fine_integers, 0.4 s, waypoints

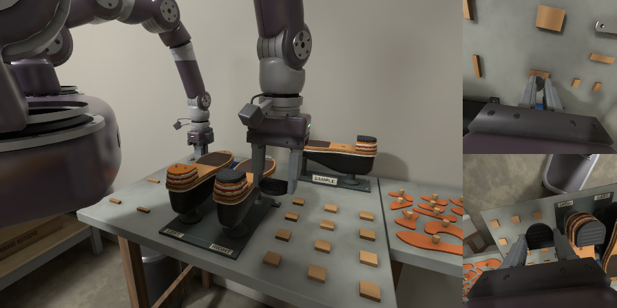R 384 -154 170, -1 1 -100, -52 85 2, 52. L 460 320 44, -1 0 -100, 86 52 0, 18. Base. Camera 107 -452 359, 50 80 -32, 85 -53 -1
38416,-15413,16962,8449,-30161,-209,5212,46046,31982,4407,-15397,-27298,-6,1790,0,0,0

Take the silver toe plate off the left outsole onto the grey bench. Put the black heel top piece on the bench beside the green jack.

38494,-15997,7351,8455,-30222,-93,4229,45973,31859,1913,-15416,-27333,-84,0,-1,-5,-1
